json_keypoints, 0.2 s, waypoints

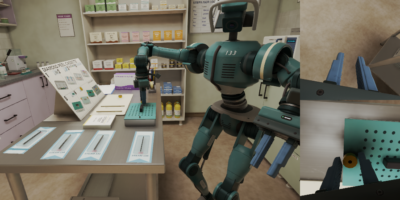R 428 -223 57, 0 0 -100, 31 95 0, 32. L 516 436 110, 64 -3 -77, -6 -100 -1, 24. Base. Camera 875 575 367, -50 -81 -32, -85 53 -3
{"right": {"points": [428.5, -223.2, 177.0, 420.4, -247.3, 56.9, 436.2, -198.3, 57.0]}, "left": {"points": [438.8, 439.5, 201.9, 514.4, 414.1, 109.5, 516.9, 457.9, 110.0]}, "base": [0.0, 0.0, 0.000]}

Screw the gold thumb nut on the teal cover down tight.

{"right": {"points": [428.4, -223.5, 176.5, 420.4, -240.2, 56.5, 436.0, -206.1, 56.6]}, "left": {"points": [439.5, 438.5, 201.4, 514.8, 414.1, 108.6, 517.3, 457.9, 109.5]}, "base": [0.0, -0.1, 0.000]}
